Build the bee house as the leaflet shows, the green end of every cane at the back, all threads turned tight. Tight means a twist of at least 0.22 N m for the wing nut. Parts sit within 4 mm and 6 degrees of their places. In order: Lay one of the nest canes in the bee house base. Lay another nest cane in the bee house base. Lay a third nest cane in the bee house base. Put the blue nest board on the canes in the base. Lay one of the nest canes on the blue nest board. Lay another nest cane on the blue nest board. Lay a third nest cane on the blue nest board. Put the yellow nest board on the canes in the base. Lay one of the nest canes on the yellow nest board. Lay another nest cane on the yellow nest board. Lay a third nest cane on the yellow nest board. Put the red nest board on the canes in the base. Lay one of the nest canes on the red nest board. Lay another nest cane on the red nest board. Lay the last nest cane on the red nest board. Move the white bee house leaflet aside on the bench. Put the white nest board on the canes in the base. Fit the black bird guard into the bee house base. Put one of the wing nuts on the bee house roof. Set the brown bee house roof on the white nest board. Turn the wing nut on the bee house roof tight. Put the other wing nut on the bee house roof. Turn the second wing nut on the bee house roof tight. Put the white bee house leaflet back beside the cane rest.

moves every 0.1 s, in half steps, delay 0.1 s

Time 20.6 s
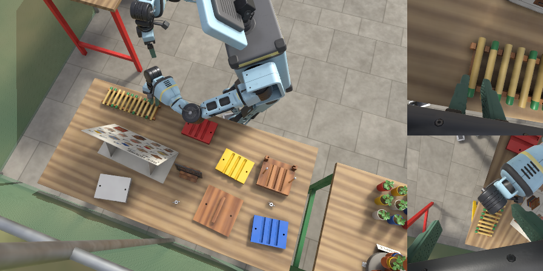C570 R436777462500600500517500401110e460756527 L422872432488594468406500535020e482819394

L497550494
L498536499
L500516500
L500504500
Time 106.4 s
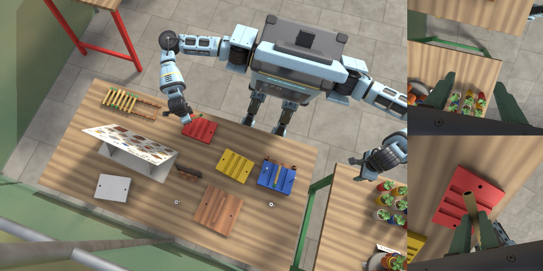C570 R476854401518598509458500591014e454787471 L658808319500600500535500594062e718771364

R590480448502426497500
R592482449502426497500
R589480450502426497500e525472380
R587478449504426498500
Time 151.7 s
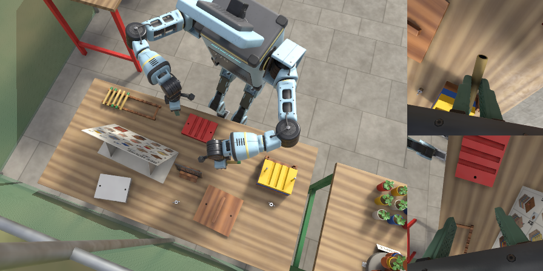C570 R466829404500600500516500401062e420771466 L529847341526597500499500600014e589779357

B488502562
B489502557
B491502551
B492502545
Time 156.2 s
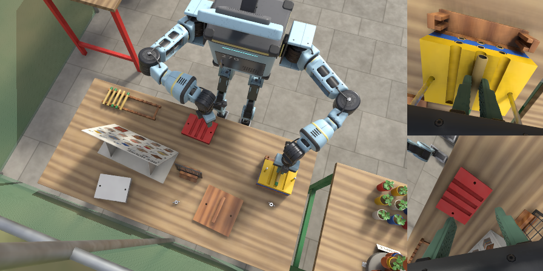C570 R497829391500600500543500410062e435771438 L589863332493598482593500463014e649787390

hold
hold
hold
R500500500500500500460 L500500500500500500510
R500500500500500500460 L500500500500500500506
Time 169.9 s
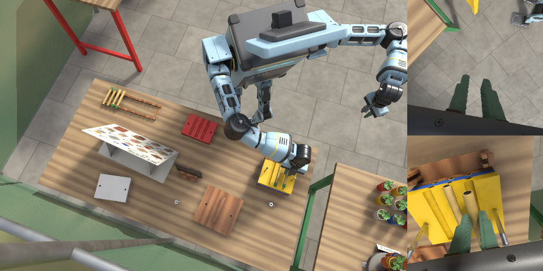C570 R597856328493598483593500464014e530787364 L692833397500600500473500596020e714779471

R501538503
R499528502
hold
R500504500
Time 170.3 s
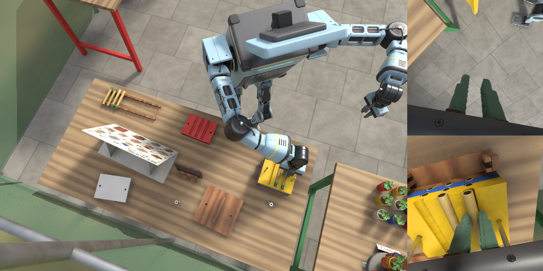C570 R597863328493598482593500464014e530791365 L692833397500600500473500596020e714779471

hold
hold
R500502500500500500510
R500502500500500500506
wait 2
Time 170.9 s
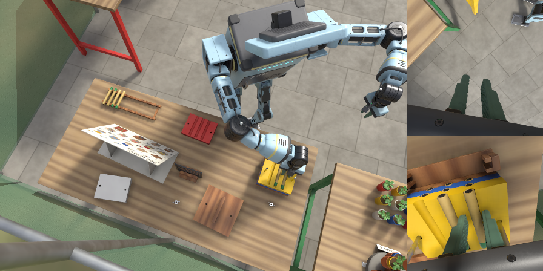C570 R597863328493598482593500464022e530791365 L692833397500600500473500596020e714779471

R500494500
R498482499
R499464497
R500450500
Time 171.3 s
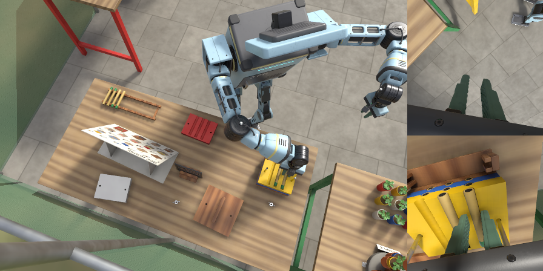C570 R597861328493598482593500464020e530789364 L692833397500600500473500596020e714779471

R502438501
R502430501
R492426502502504501500 L490502494499504502500
R476426509503510499500 L471502486500510504500
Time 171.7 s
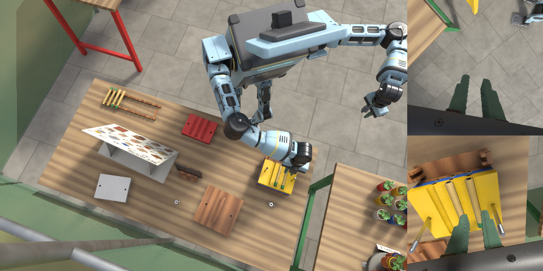C570 R597849328493598481593500464020e529783364 L692833397500600500473500596020e714779471

R455438518504520498500 L447504476498518508500
R434456527506528497500e431464495 L423506465497526512500
R422472531506532497500 L409508457499532513500
R419476532506534497500 L408512452499532513500
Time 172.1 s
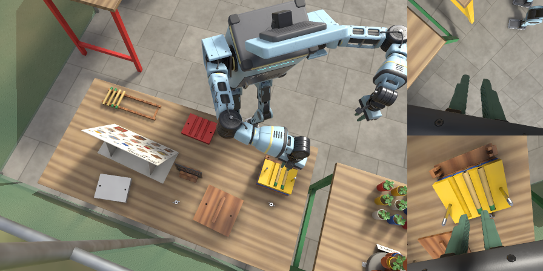C570 R588835332492599485587500452020e518775363 L681834392494600499486500599020e713779464

R425480531506534497500 L417518452499528509500
R433480528505530496500 L428520456500522504500e475494430
R448484523504524498500 L445518464499516502500
R464488514504516498500 L465514473498510499500
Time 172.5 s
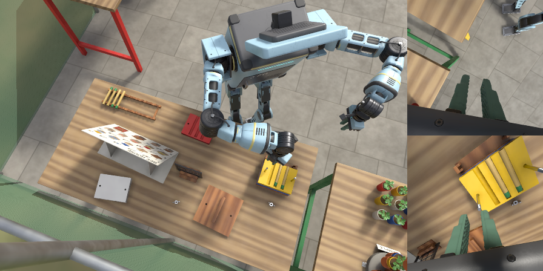C570 R571830339492599491573499432020e501772364 L663838381487599502508499600020e708778448

R482492508503508499500 L481510485
L494506494500502500500
hold
R500500500
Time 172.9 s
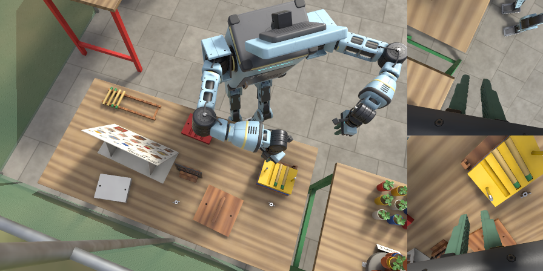C570 R566828341493600493567500426020e495771365 L657840377488599502513500599020e705778442

hold
B500499498
B500498494
B500496488
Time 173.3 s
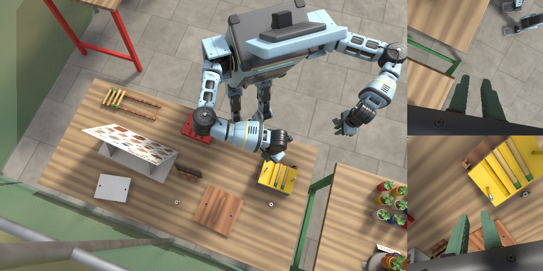C570 R565828341492599493567500426020e494771365 L657840377487599502513500599020e705778441

B500494482
B501491476
B501489470
B500487464
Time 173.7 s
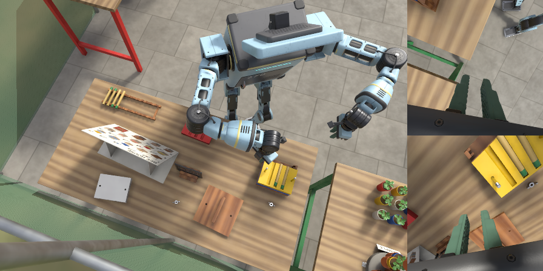C570 R554828340492599494562500422020e483771369 L648840371487599503519500598020e699778430

B500486458
B500484453
B501482448
B501480443
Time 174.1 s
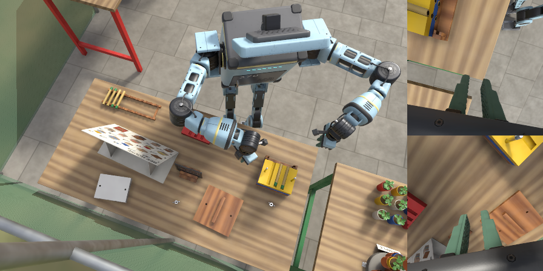C570 R534828341491599495553500415020e468771377 L630840361488599504531500595020e689778415

B500478439
B500477435
B500476431
B500475427
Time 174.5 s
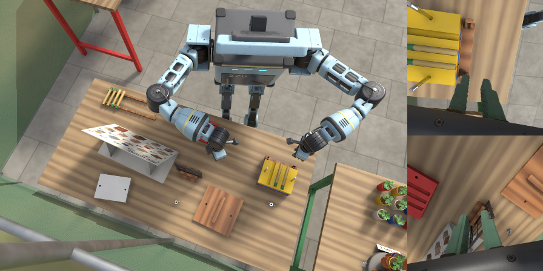C570 R496828349491600497534500406020e437771401 L595840347489599507550500587020e660778385

B500473425
B500472422
B500472420
B499472419
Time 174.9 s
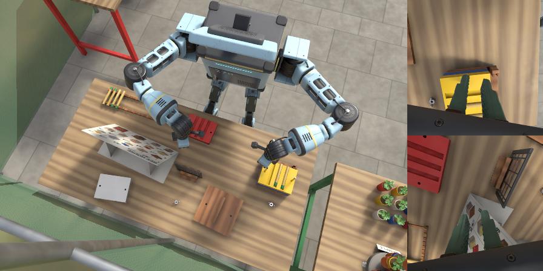C570 R457829366490600499511500401020e412771432 L553840342491599509569500572020e625778363

B499471418
B500471417
B500471416
B500471417
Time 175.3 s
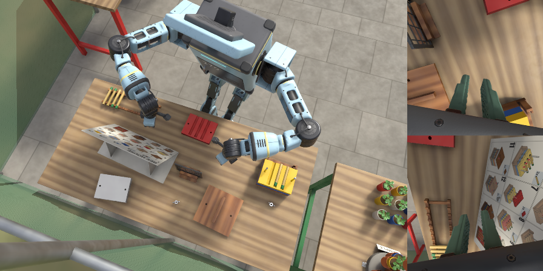C570 R426828391490600501488500401020e398771460 L514840346493599511583500555020e594778352

R502500501 B500471418
B500472419
B499472421
B500473423
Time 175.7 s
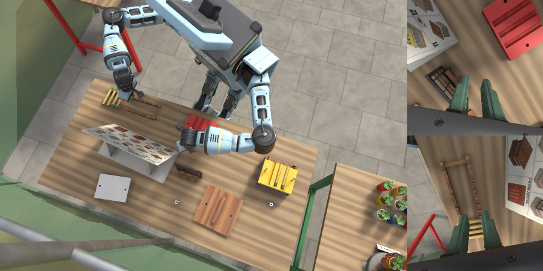C570 R398829427491600504464500407020e388771501 L471840361496599512595500532020e550778346

B500474425
B500475428
B500476432
B500477436
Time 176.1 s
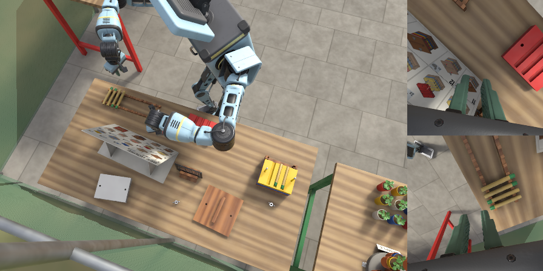C570 R381829465492600506443500418020e388771539 L437840384499599513600500509020e510778351

B500479440
B500481444
B501482449
B501484454
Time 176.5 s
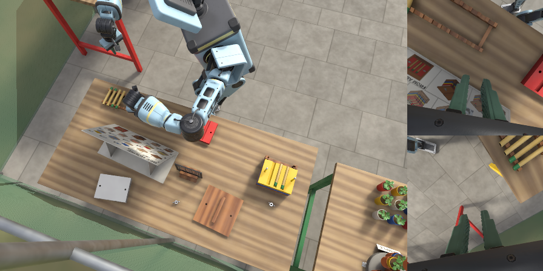C570 R374829498493600507429500430020e395771569 L414840408502599513600500491020e480778362

B500486460
B500488466
B500490471
B501492477
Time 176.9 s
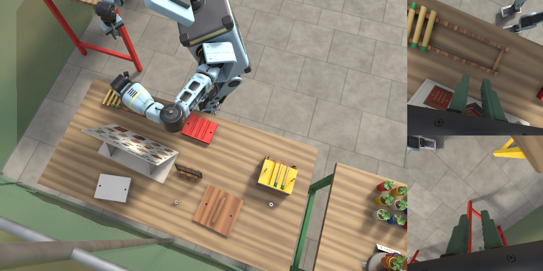C570 R372829521494600508420500440020e403771589 L401840426503599512598500478020e460778373

B501494483
B500496490
hold
hold
